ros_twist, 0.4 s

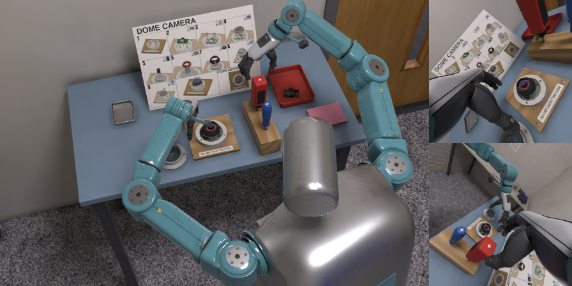R 594 -170 259, 0 0 -100, 25 97 0, 62, tips 15 8 124, 24 85 125, 6 85 125. L 630 63 124, 2 0 -100, -80 60 -2, 90, tips 15 6 124, 24 -99 125, 6 -99 125. Base. Camera -343 524 1487, 51 -29 -81, -53 -85 -4

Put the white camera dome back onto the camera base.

right_twist: {linear: {x: 0.000, y: 0.000, z: 0.000}, angular: {x: 0.00, y: 0.00, z: 0.00}}
right_gripper: {position: 0.062}
right_thumb: {thumb_x: 0.000, thumb_y: 0.000, thumb_z: 0.000}
right_index: {index_x: 0.000, index_y: 0.000, index_z: 0.000}
right_middle: {middle_x: 0.000, middle_y: 0.000, middle_z: 0.000}
left_twist: {linear: {x: 0.008, y: 0.172, z: -0.058}, angular: {x: 0.01, y: 0.01, z: 0.08}}
left_gripper: {position: 0.089}
left_thumb: {thumb_x: 0.000, thumb_y: 0.000, thumb_z: 0.000}
left_index: {index_x: 0.000, index_y: 0.000, index_z: 0.000}
left_middle: {middle_x: 0.000, middle_y: 0.000, middle_z: 0.000}
cmd_vel: {linear: {x: 0.000, y: 0.000}, angular: {z: 0.000}}
